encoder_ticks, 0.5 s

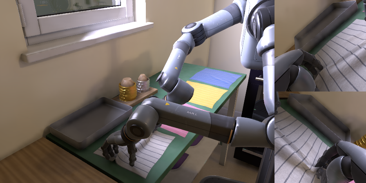R joints 72 -8 -88 64 -145 84 -71, 414 211 797, 0 0 -100, 98 -22 0, 0, tips 18 51 118, 25 63 124, 6 67 124, -14 59 121. L joints -15 36 6 110 48 -59 -19, 466 403 803, 1 -1 -100, -95 32 -1, 66, tips 16 -5 123, 27 -88 125, 6 -88 124, -16 -88 121. Torso joints 690. Base. Camera 182 950 1344, 34 -84 -43, -93 -36 -3
2864,1956,1044,2781,399,3008,1238,0,18,51,118,25,63,124,6,67,124,-14,59,121,1883,2453,2111,3296,2596,1373,1837,66,16,-5,123,27,-88,125,6,-88,124,-16,-88,121,690,0,0,2048

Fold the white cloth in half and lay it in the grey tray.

2863,1956,1043,2779,399,3007,1237,0,22,71,106,23,40,114,6,56,120,-14,60,121,1884,2451,2108,3287,2596,1379,1832,66,16,-5,123,27,-88,124,6,-88,124,-17,-88,121,690,0,0,2048
